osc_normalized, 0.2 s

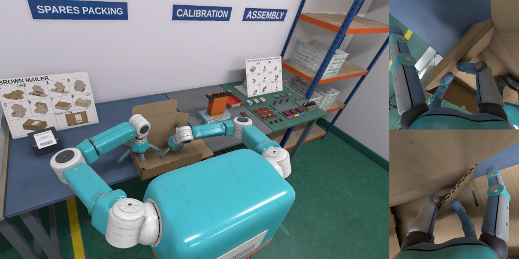R 526 -78 807, 53 6 -85, -75 -44 -50, 0, tips 0 -10 124, 76 0 122, 0 1 120, -76 0 122. L 459 115 868, 8 -1 -100, 100 -1 8, 12, tips 0 16 121, 96 0 109, 0 -10 118, -96 0 108. Base. Camera -255 329 1663, 64 -45 -63, -48 -87 14

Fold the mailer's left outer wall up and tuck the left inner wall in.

[0.000, 0.000, 0.000, 0.000, 0.000, 0.000, 1.00, 0.000, 0.000, 0.000, 0.000, 0.000, 0.000, 0.000, 0.000, 0.000, 0.000, 0.000, 0.000, -0.051, -0.018, 0.034, -0.008, 0.117, -0.016, 0.09, 0.000, 0.093, 0.000, 0.000, 0.000, 0.000, 0.000, -0.106, -0.004, 0.000, 0.000, 0.000, 0.000, 0.000, 0.000]
